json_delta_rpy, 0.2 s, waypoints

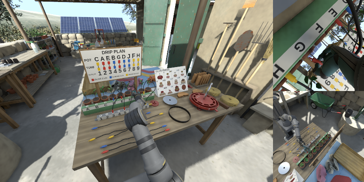R 749 -139 978, 73 -67 -13, 67 74 -1, 1, tips 13 29 90, 16 47 91, 5 38 53. Base. Head -20 34. Camera 24 129 1513, 78 -28 -57, -34 -94 0

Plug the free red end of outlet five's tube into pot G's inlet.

{"arm": {"position": {"x": 4.0, "y": 0.2, "z": -1.4}, "rotation": {"roll": 0.3, "pitch": 0.2, "yaw": 0.2}, "grip": 0.00, "thumb": {"thumb_x": 2.0, "thumb_y": 7.0, "thumb_z": -3.0}, "index": {"index_x": 1.1, "index_y": -8.0, "index_z": -4.0}, "middle": {"middle_x": 0.0, "middle_y": -1.0, "middle_z": 0.9}}, "base": {"forward": 0.2, "left": -0.5, "turn_left": 0.0}}
